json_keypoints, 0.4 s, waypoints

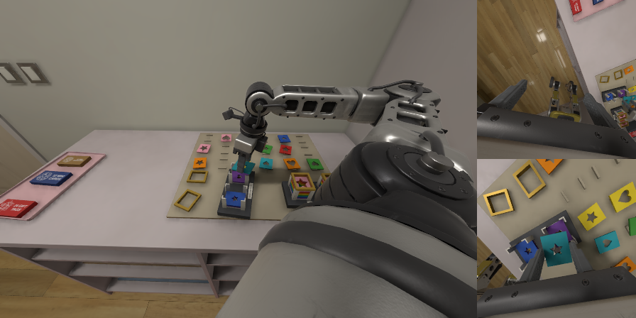R 323 -365 979, 15 3 -99, 26 -96 1, 49. L 481 206 1340, 0 0 -100, 0 -100 0, 110. Base. Head -50 40. Camera 94 -65 1313, 49 -59 -64, -77 -64 0
{"right": {"points": [304.7, -369.0, 1097.8, 313.9, -331.5, 979.0, 332.1, -398.4, 979.6]}, "left": {"points": [480.6, 206.3, 1460.0, 480.7, 141.2, 1340.0, 480.6, 271.2, 1340.0]}, "base": [0.0, 0.0, 0.000], "head": [-0.872, 0.700]}

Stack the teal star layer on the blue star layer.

{"right": {"points": [277.9, -299.6, 1083.2, 276.6, -261.4, 964.7, 310.5, -318.8, 964.5]}, "left": {"points": [480.8, 206.5, 1459.8, 480.9, 141.4, 1339.8, 480.8, 271.4, 1339.8]}, "head": [-0.861, 0.692]}
